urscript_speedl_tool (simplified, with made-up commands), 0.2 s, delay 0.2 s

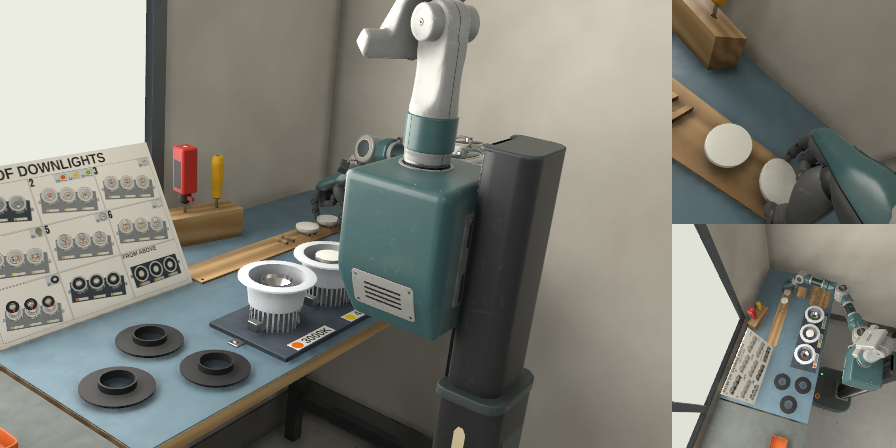R 40 641 1875, 0 100 0, -82 0 57, 34, tips 15 13 124, 15 80 125, 7 44 65, -9 41 57, -21 41 53. Base. Camera 664, 3 33 94, 100 -9 0

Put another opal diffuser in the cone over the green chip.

speedl(in_tool([0.001, 0.000, -0.043, 0.00, 0.00, 0.00]), a=5)
rq_move(203)
set_thumb([0.000, 0.000, 0.000])
set_index([0.000, 0.000, 0.000])
set_middle([0.000, 0.000, 0.000])
set_ring([0.000, 0.000, 0.000])
set_little([0.000, 0.000, 0.000])
set_base([0.000, 0.000, 0.00])
